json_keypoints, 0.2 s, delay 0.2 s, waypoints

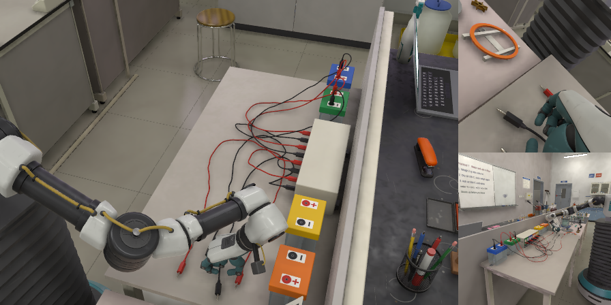R 237 -584 20, 0 0 -100, -43 90 0, 10, tips 18 29 106, 18 65 108, 6 44 74, -10 40 66, -21 39 59. Base. Camera -303 -917 1019, 64 37 -67, 51 -86 0
{"arm": {"points": [237.3, -584.0, 139.7, 243.9, -597.6, 19.7, 230.9, -570.5, 19.7], "thumb": [17.6, 29.1, 106.1], "index": [17.6, 64.8, 107.5], "middle": [6.3, 43.5, 74.4], "ring": [-9.8, 40.3, 65.9], "little": [-21.4, 38.9, 59.4]}, "base": [0.0, 0.0, 0.000]}

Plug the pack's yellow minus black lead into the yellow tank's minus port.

{"arm": {"points": [219.8, -578.1, 123.7, 226.1, -590.9, 3.7, 213.8, -565.3, 3.7], "thumb": [17.7, 29.8, 106.2], "index": [17.8, 63.4, 108.2], "middle": [6.3, 43.5, 73.9], "ring": [-10.0, 40.2, 66.6], "little": [-21.3, 39.0, 59.2]}, "base": [0.5, -0.1, 0.001]}
